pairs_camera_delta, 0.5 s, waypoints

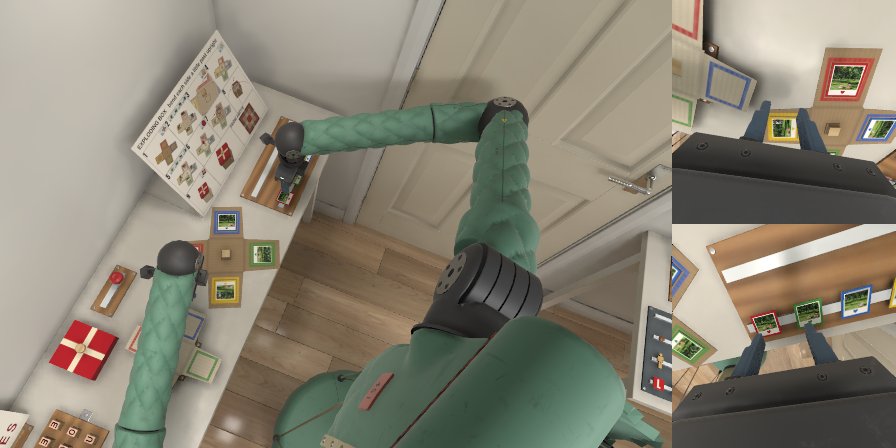R -131 -126 1349, -12 38 92, 37 -84 40, 56. L -362 157 1205, -12 38 92, 15 -91 39, 37. Base. Camera 2076, 12 -38 -92

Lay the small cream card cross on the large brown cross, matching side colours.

R: position x=+1 y=-1 z=+1 | L: position x=-87 y=+128 z=-72 rotation rx=-1.6 ry=+4.7 rz=+11.5 grip=+47 | base forward=+0 left=+0 turn_left=+0.0
